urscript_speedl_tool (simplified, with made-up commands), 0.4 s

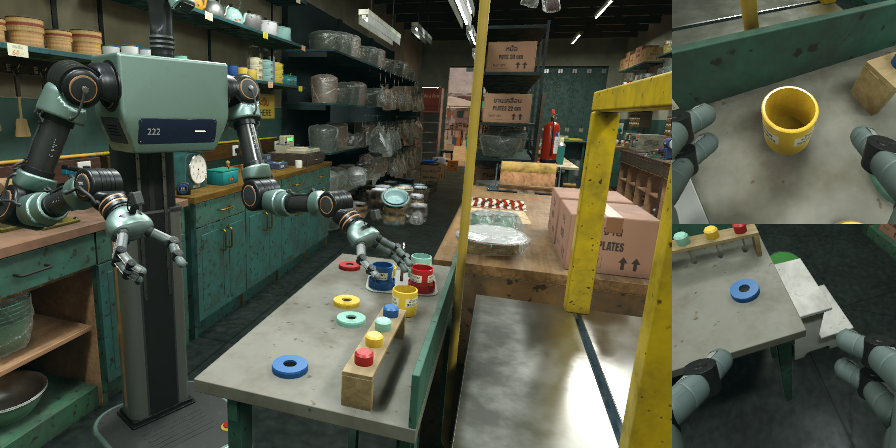R -326 296 875, 67 58 -47, -58 0 -81, 74, tips 0 -46 146, 12 45 146, -12 45 147. L 142 366 1111, 58 56 -59, -72 0 -70, 97, tips 0 58 146, 12 -56 147, -12 -57 147. Base. Camera 461, 1 23 97, 100 -3 0

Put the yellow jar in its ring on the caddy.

right: speedl(in_tool([0.000, 0.000, 0.000, 0.00, 0.00, 0.00]), a=5)
right: rq_move(104)
right: set_thumb([0.000, 0.000, 0.000])
right: set_index([0.000, 0.000, 0.000])
right: set_middle([0.000, 0.000, 0.000])
left: speedl(in_tool([0.007, 0.009, 0.018, -0.02, 0.00, 0.01]), a=5)
left: rq_move(58)
left: set_thumb([0.000, 0.000, 0.000])
left: set_index([0.000, 0.000, 0.000])
left: set_middle([0.000, 0.000, 0.000])
set_base([0.000, 0.000, 0.000])
